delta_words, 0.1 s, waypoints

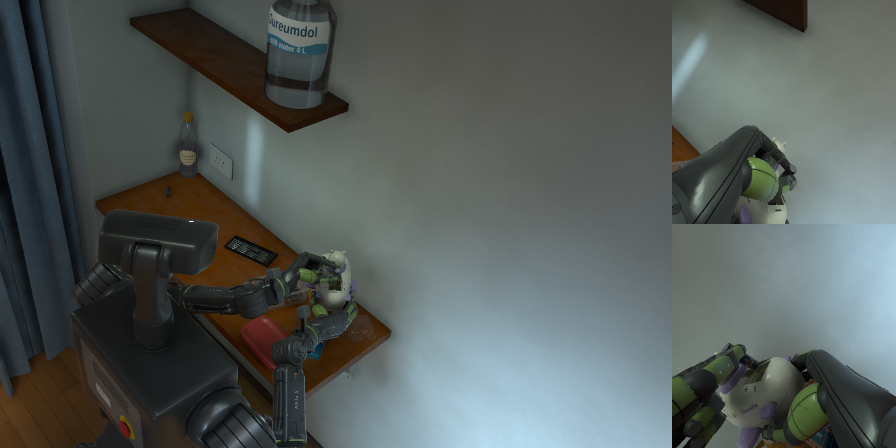R 146 1120 1096, -3 12 99, 100 3 3, 73, tips 15 3 125, 21 92 126, 4 90 125, -12 85 121, -28 104 102. L 139 1022 1083, 98 17 9, 5 24 -97, 2, tips 15 -35 125, 16 -59 126, 7 -44 67, -10 -41 60, -22 -40 54. Base. Camera 1271, 9 62 78, 99 -14 0

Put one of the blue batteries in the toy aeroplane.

R right 0 ccw 1 close 14t505554487i499463496m500480497r500500500l500501499 L right 0 tipaway 0 close 2t501493498i501506499m500500500r500500500l500499499 B500500500
